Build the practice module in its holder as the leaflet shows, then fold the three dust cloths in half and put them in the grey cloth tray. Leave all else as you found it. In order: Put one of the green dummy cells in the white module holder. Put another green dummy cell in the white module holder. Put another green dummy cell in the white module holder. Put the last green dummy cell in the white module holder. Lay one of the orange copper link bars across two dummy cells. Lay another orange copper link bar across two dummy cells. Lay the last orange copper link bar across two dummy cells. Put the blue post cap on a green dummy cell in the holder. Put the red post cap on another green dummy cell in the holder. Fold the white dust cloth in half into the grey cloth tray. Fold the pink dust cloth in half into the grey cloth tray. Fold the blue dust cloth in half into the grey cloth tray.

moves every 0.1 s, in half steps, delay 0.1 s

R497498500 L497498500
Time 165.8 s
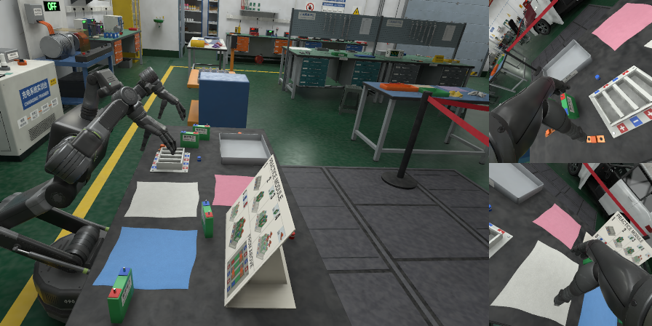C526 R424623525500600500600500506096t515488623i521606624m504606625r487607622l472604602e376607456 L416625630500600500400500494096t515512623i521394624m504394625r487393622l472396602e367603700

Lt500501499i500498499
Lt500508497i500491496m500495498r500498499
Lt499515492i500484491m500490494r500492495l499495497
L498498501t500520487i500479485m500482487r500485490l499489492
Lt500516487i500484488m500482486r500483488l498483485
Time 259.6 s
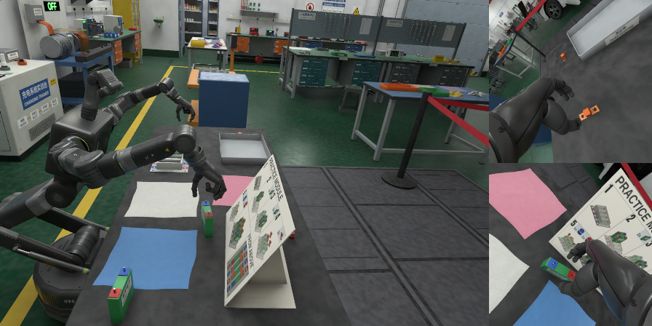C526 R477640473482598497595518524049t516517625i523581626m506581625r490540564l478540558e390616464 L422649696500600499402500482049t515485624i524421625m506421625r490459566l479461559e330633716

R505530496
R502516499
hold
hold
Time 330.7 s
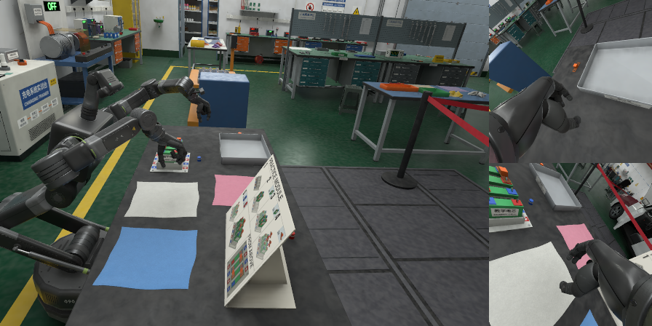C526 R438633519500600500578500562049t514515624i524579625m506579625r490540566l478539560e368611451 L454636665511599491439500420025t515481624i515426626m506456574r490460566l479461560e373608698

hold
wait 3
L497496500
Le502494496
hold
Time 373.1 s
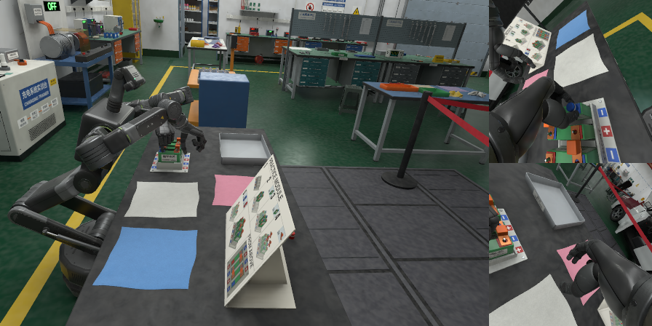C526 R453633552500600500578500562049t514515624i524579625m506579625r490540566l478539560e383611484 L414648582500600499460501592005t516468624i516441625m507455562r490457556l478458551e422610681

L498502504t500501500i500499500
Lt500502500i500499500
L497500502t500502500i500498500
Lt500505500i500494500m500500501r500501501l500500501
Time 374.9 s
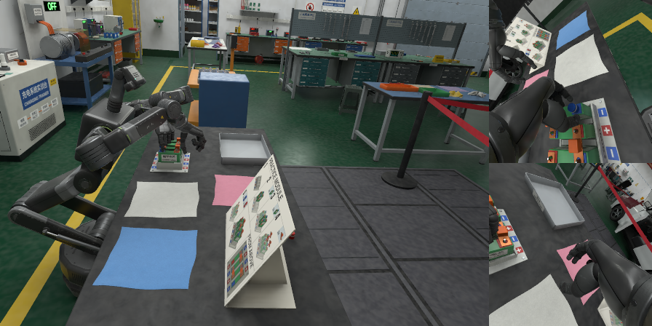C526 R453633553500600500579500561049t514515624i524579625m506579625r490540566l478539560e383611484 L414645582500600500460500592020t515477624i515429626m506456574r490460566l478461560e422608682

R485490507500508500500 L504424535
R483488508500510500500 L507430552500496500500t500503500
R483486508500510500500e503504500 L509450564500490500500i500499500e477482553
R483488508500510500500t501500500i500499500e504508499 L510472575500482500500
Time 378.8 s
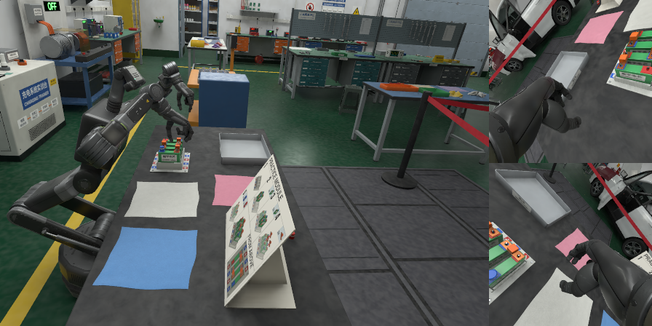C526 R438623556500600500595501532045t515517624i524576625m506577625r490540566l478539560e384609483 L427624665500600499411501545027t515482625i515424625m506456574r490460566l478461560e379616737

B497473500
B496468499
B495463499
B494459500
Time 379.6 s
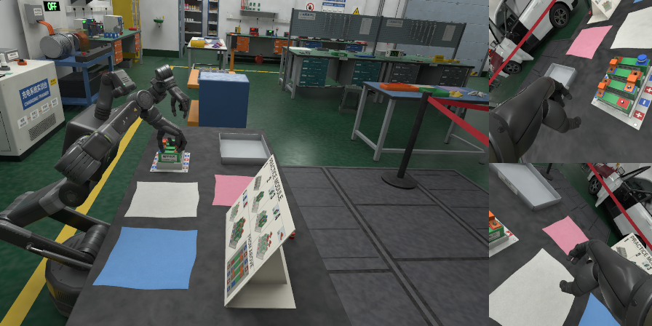C526 R436623525500600500595500531045t515517624i524576625m506577625r490540566l478539560e382609453 L425623634500600499411501545027t515482625i515424625m506456574r490460566l478461560e377616707

B492439500
B492435500
B491433499
B491431499
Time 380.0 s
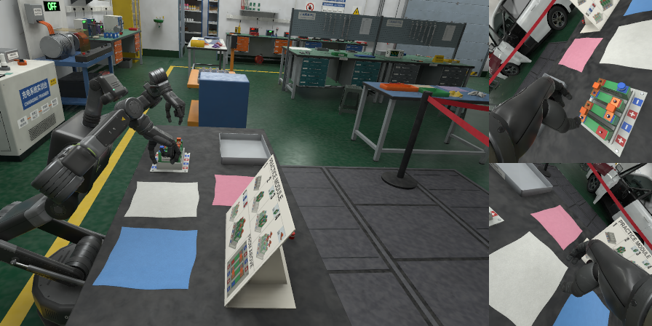C526 R434623500500600500595500531045t515517624i524576625m506577625r490540566l478539560e380609427 L423623609500600499411501545027t515482625i515424625m506456574r490460566l478461560e375616682

B491429499
B491427499
B490426499
B490424500
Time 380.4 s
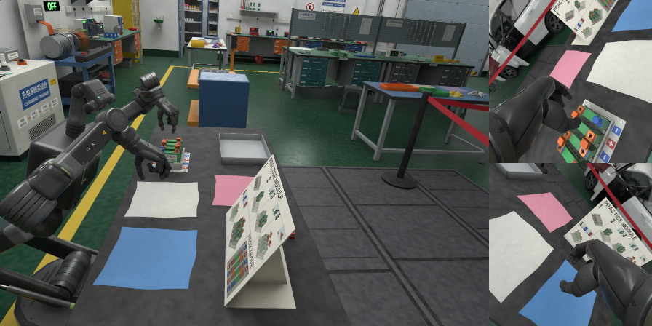C526 R432624469500600500595500531045t515517624i524576625m506577625r490540566l478539560e377609397 L421623578500600500411500546027t515482625i515424625m506456574r490460566l478461560e374616652

B491423499
R497498500 B491423499
B490423499
B490423500
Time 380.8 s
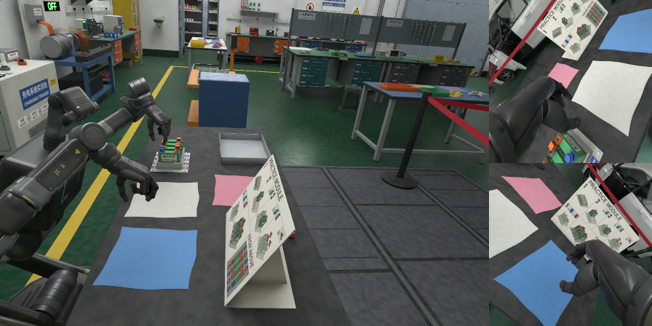C526 R429623437500600500595500531045t515517624i524576625m506577625r490540566l478539560e375609365 L419623546500600500411500546027t515482625i515424625m506456574r490460566l478461560e372616619

B490423499
B490424499
B491426499
B491427499
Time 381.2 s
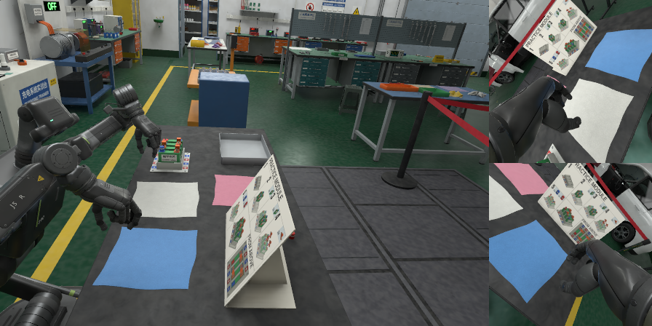C526 R427624404500600500595500531045t515517624i524576625m506577625r490540566l478539560e372609333 L416623513500600500411500546027t515482625i515424625m506456574r490460566l478461560e369616587

B491430499
B491431499
B492434500
B492438500
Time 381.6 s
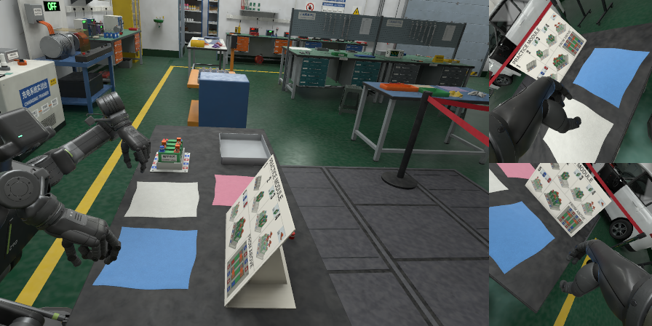C526 R424624374500600500595500530045t515517624i524576625m506577625r490540566l478539560e369609302 L414623483500600500411500546027t515482625i515424625m506456574r490460566l478461560e367616557

B492441499
B493444499
B494447499
B494452500
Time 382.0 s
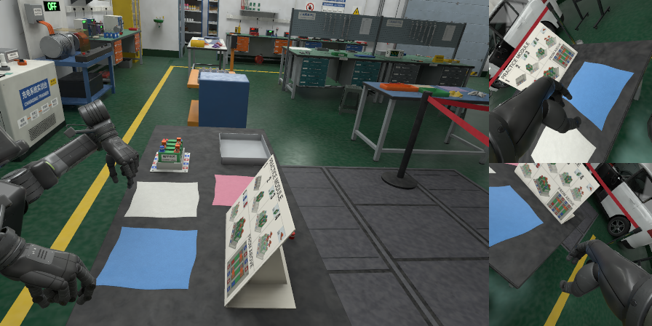C526 R422624348500600500595500530045t515517624i524576625m506577625r490540566l478539560e367609277 L412623457500600500411500546027t515482625i515424625m506456574r490460566l478461560e365616531

B494456500
L496500505500500500500 B495460500
B496465499
B496470499
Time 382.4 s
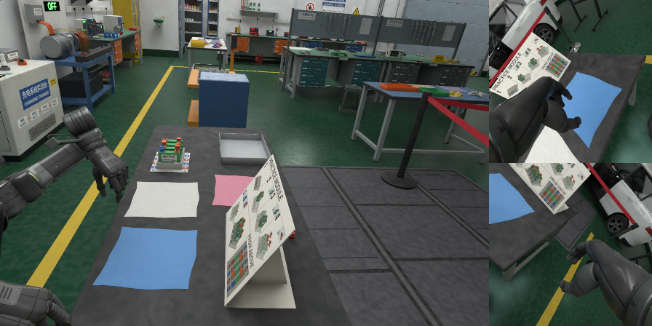C526 R420624329500600500595500530045t515517624i524576625m506577625r490540566l478539560e365609258 L411623438500600500411500546027t515482625i515424625m506456574r490460566l478461560e364616512

B497474500
B497479500
B498485500
B499490500
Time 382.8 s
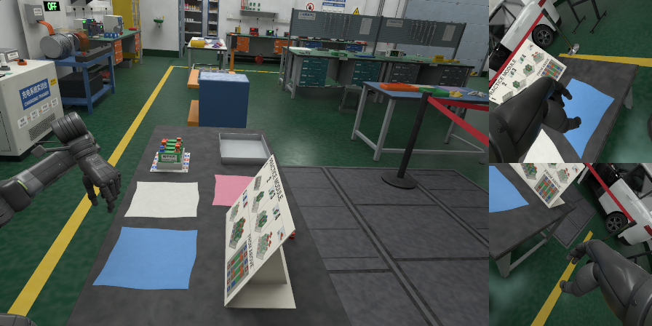C526 R420624318500600500595500530045t515517624i524576625m506577625r490540566l478539560e364609247 L410624427500600500412500547027t515482625i515424625m506456574r490460566l478461560e363616501

hold
L500498503 B500497501
B501495504
B503490509
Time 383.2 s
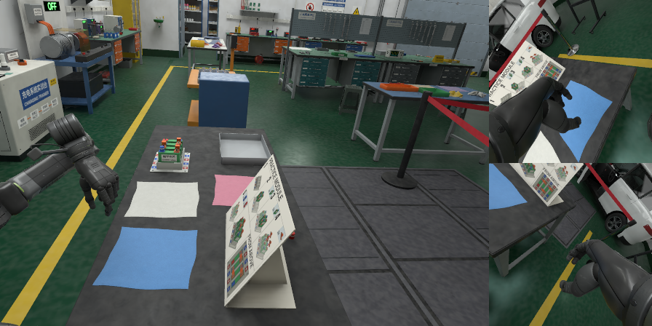C526 R419624315500600500595500530045t515517624i524576625m506577625r490540566l478539560e364609244 L410624424500600500411500547027t515482625i515424625m506456574r490460566l478461560e363616498

B504486514
B506481519
B507476523
B509471527
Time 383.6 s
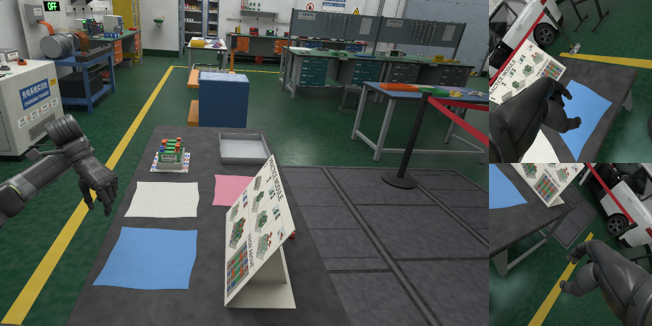C526 R423623314500600500594500534045t515517624i524576625m506577625r490540566l478539560e371609241 L409623423500600500410500543027t515482625i515424625m506456574r490460566l478461560e360616495

B510467531
B512463536
B513459539
B515455543
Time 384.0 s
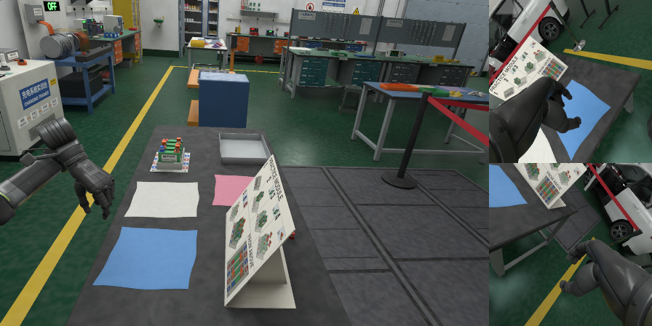C526 R432623311500600500591500542045t515517624i524576625m506577625r490540566l478539560e387609234 L409623418500600500406500535027t515482625i515424625m506456574r490460566l478461560e354616486

B516452546
B517448550
B518445553
B520441557
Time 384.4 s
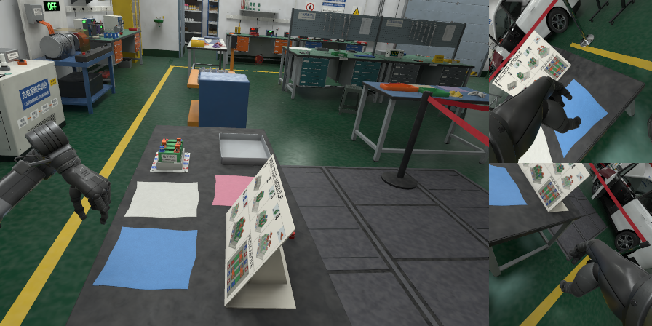C526 R447624309500600500585500553045t515517624i524576625m506577625r490540566l478539560e412609226 L410623412500600500403500522027t515482625i515424625m506456574r490460566l478461560e346616472

B521439559
B522436561
B522435563
B523433565
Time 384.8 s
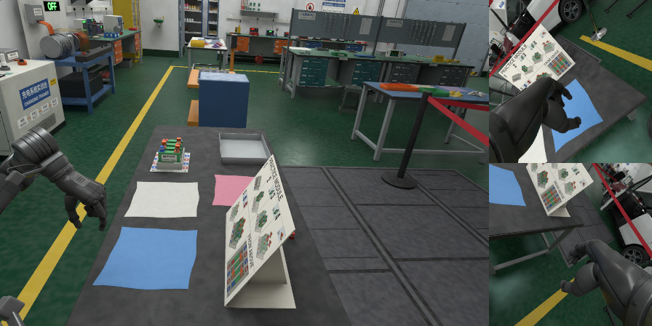C526 R466624309500600500574500567045t515517624i524576625m506577625r490540566l478539560e445609222 L411623404500600500400500505027t515482625i515424625m506456574r490460566l478461560e338616452

B524430567
B525429568
B525428569
B526428570
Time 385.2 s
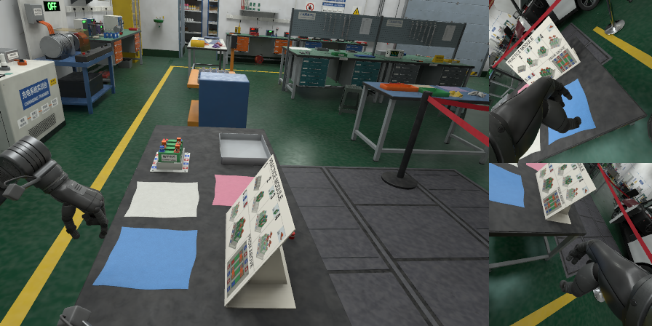C526 R487623313500600500560500580045t515517624i524576625m506577625r490540566l478539560e484609223 L415623396500600500401500486027t515482625i515424625m506456574r490460566l478461560e334616429

B526426572
B526426572
B526427571
B526427571
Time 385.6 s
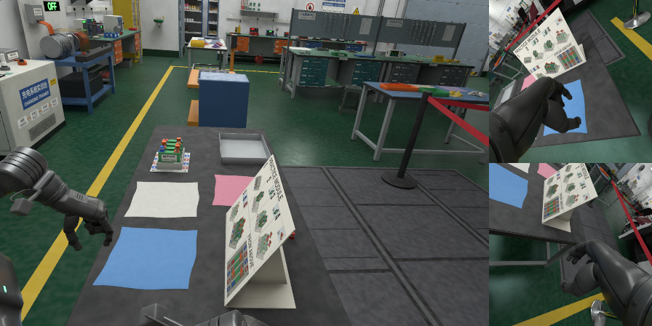C526 R508624322500600500542500591045t515517624i524576625m506577625r490540566l478539560e523609233 L420623388500600500406500466027t515482625i515424625m506456574r490460566l478461560e334616403

B526427570
B525429568
B525430568
B524431567
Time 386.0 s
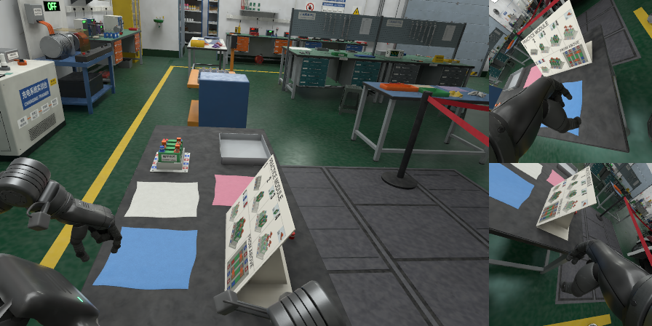C526 R526624335500600500522500597045t515517624i524576625m506577625r490540566l478539560e560609251 L428623381500600500415500447027t515482625i515424625m506456574r490460566l478461560e340616379

B523433565
B522435563
B521437560
B520439558
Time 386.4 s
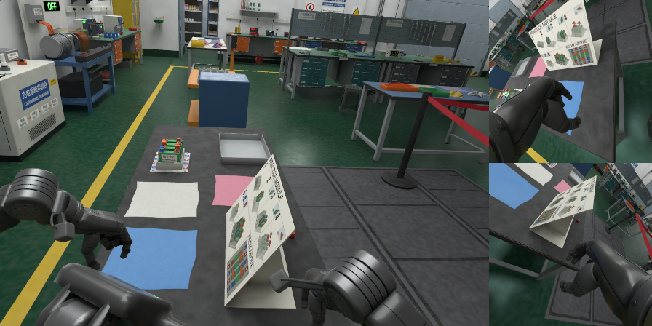C526 R541624349500600500504500600045t515517624i524576625m506577625r490540566l478539560e589609274 L435623377500600500427500432027t515482625i515424625m506456574r490460566l478461560e349616358

B519443555
B519446553
B517450548
B516452545
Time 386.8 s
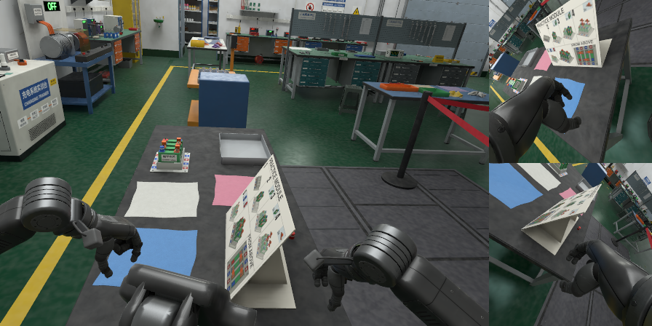C526 R551624364500600500487500599045t515517624i524576625m506577625r490540566l478539560e611609297 L442623374500600500439500421027t515482625i515424625m506456574r490460566l478461560e361616341

B514456542
B513460538
B511464534
B510469530
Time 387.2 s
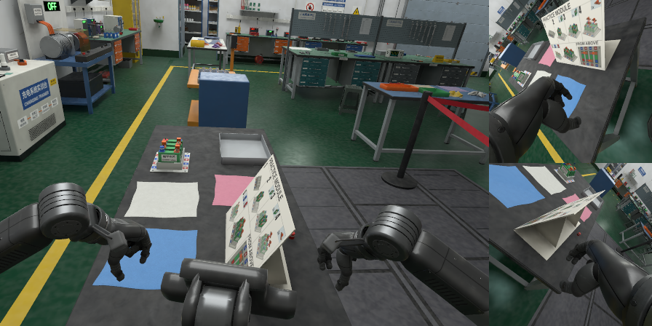C526 R557624377500600500475500597045t515517624i524576625m506577625r490540566l478539560e625609318 L448623373500600500449500414027t515482625i515424625m506456574r490460566l478461560e371616330

B508473526
B507478521
B505482517
B504487513
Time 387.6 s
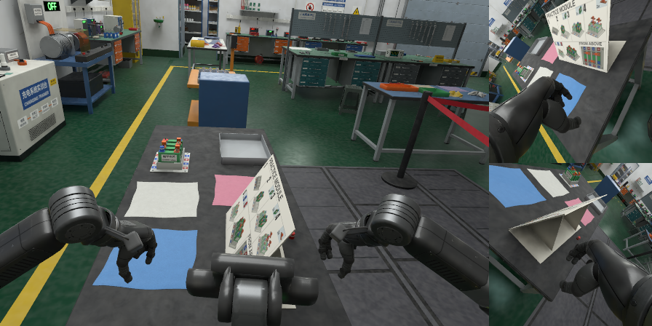C526 R560624385500600500468500595045t515517624i524576625m506577625r490540566l478539560e633609331 L451623372500600500456500410027t515482625i515424625m506456574r490460566l478461560e378616324

B502492508
B501496503
hold
hold
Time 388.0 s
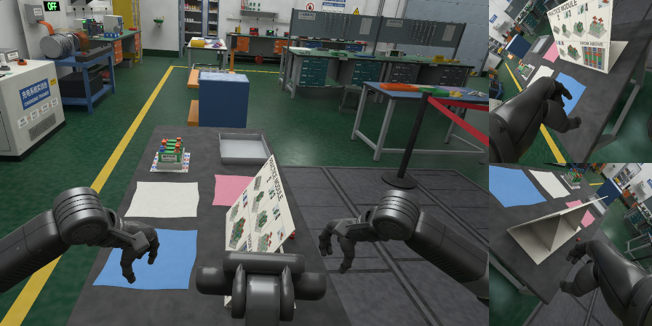C526 R561624387500600500465500594045t515517624i524576625m506577625r490540566l478539560e635609336 L453623372500600500458500409027t515482625i515424625m506456574r490460566l478461560e381616322

hold
hold
hold
Rt500498501i499504501m500496499
Rt500490502i497513502m499482489
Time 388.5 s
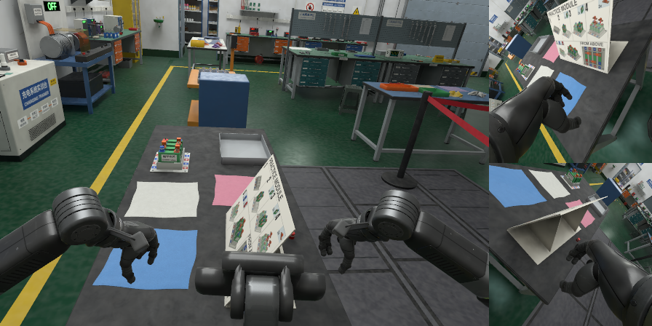C526 R561624387500600500465500594045t515517624i524576625m506577625r490540566l478539560e635609336 L452623372500600500458500409027t515482625i515424625m506456574r490460566l478461560e381616322

Rt500481501i495519501m499473473
Rt501479499i495522498m500473459
Rt500481497i494514498m502486464
Ri496509497m501495478
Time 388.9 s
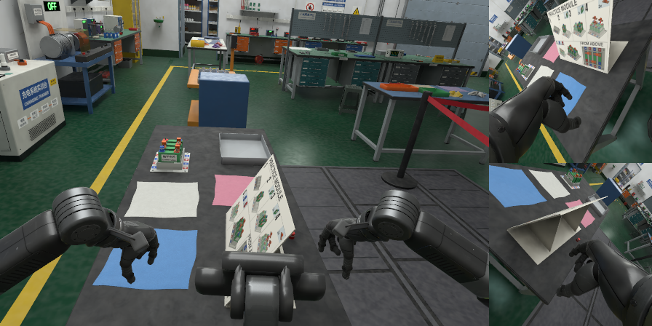C526 R561624387500600500465500594058t515499626i519597626m505548597r490540566l478539560e635609336 L452623372500600500458500409027t515482625i515424625m506456574r490460566l478461560e381616322

hold
hold
R502500509t500501500i500502499m500500499
R505504519500500503500t500504501i499500500
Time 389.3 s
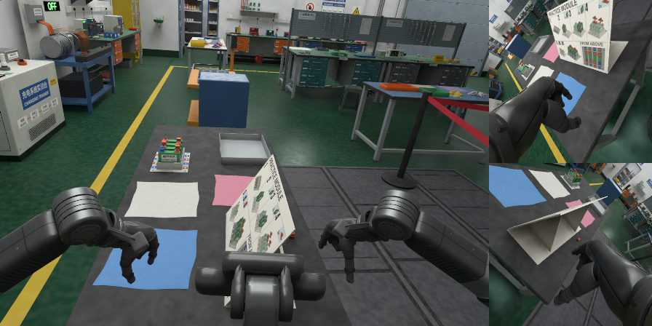C526 R561624387500600500465500594070t515488623i515602625m506543575r490540566l478539560e635609336 L452623372500600500458500409027t515482625i515424625m506456574r490460566l478461560e381616322

R508508537498500504500i500501500
R511512550498500507500t500506501i500499500
R514514567498500507500t500505501
R515518579497500510500t500509502i500493502m500500498r500500498l500501498
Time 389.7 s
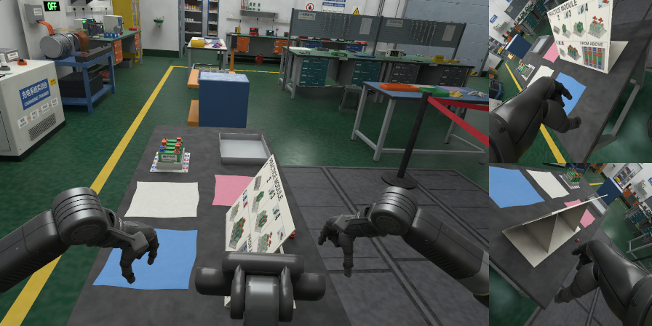C526 R562625394498600499465501594065t515492624i515601625m506544575r490540566l478539560e635610337 L452623372500600500458500409027t515482625i515424625m506456574r490460566l478461560e381616322

R516520586497500510500t500504500i500500499m500500499r499500500l501500500
R517520588499502511500t500506500i500499499r500500501e487506525
R517520588499502511500t500506499i500495498m500500501r500500501l500500501
R517520588499502511500t500501500i500499500
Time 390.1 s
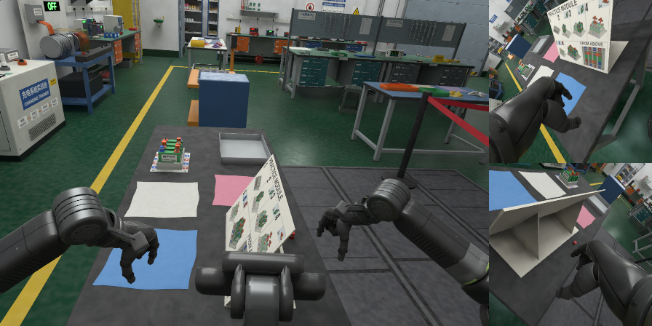C526 R565629410491600496465501594054t515500625i515595626m506544573r490540566l479539559e633613342 L452623372500600500458500409027t515482625i515424625m506456574r490460566l478461560e381616322

R511522587497500510500t500509500i500491500m500500498r500500498l500501498
R506526586497500510500t500502500i500497500m500500501r500501500l501500500
R499528587499500508500t500508499i500492499m500500501r500500501
R493532583t500502500i500499500m500500501r500500501l500500501e464506545
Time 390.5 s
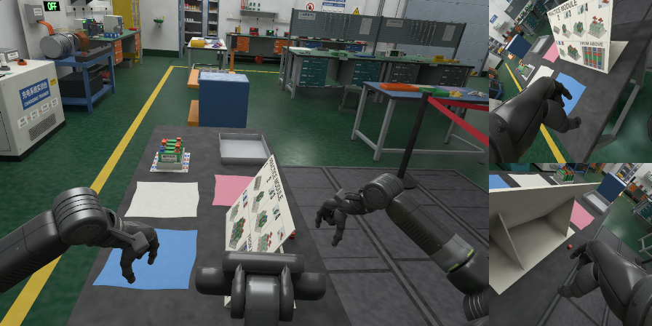C526 R567634427485599493465501594043t515507625i515587626m506544573r490540565l479539559e628614349 L453623372500600500458500409027t515482625i515424625m506456574r490460566l478461560e381616322

R488534580501500504500t500510500i500491500m500500498r500500498l500500498e458502547
R484538581499502506500t500502500i500496500m499500500r500500499l499500500
R482538582499502506500t500503500i500496500m500500501r500500501l500500501
R481538580499500506500t500502500i500495500m500500501r500500501
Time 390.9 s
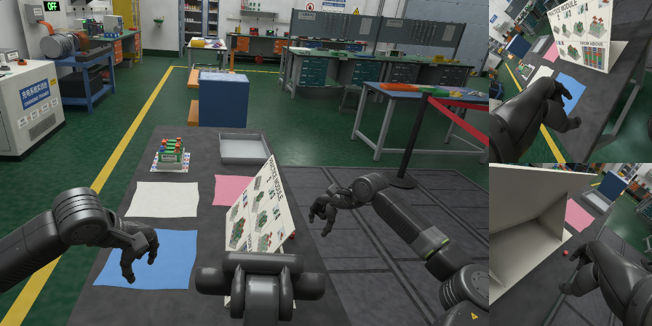C526 R565640443481598492465500594032t515514625i515580626m506544573r490540565l478539558e621615358 L452624372500600500458500409027t515482625i515424625m506456574r490460566l478461560e381616322

R483538579499500506500t500503500
R483538576499500506500t500504500i500495500
R481540570t500504500
R480542559500500503500t500501500i500498500
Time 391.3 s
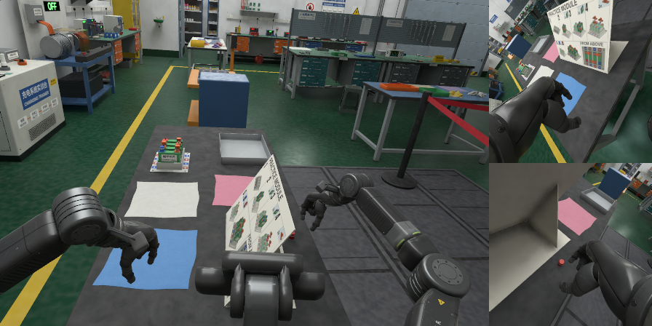C526 R562648458477597491465501594028t515516625i515575626m506544574r490540566l478539560e609619369 L452623372500600500458500409027t515482625i515424625m506456574r490460566l478461560e381616322

R479540539501502502500t500507499i500492499m500500499r500500499l500500499
R481536522t500502500i500499500m500500501r499500500e469514519
R486528511m500500501r500500501e482510509
R491520505m500500501r500500501l501500500e486508508
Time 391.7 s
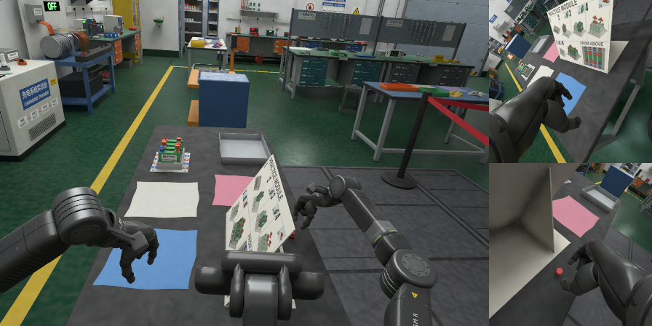C526 R558656467476597491466501594020t515522624i515570625m506543574r490540566l478539559e599623375 L452623372500600500458500409027t515482625i515424625m506456574r490460566l478461560e381616322

R493510500
hold
hold
hold
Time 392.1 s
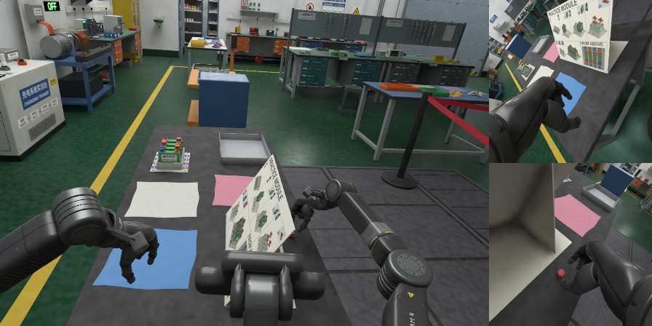C526 R556659468476597491466500594023t515520625i516573626m506543575r490540566l479539559e598624376 L452623372500600500458500409027t515482625i515424625m506456574r490460566l478461560e381616322

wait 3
R500502497
R499504498
R498508497
R496508498
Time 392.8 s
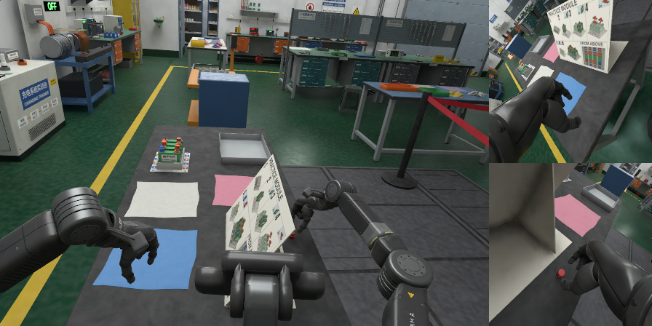C526 R556660468476597491466500594023t515520625i516573626m506543575r490540566l479539559e598624375 L452623372500600500458500409027t515482625i515424625m506456574r490460566l478461560e381616322

R495510496
R496510498
R495510496500498500500
R498510497
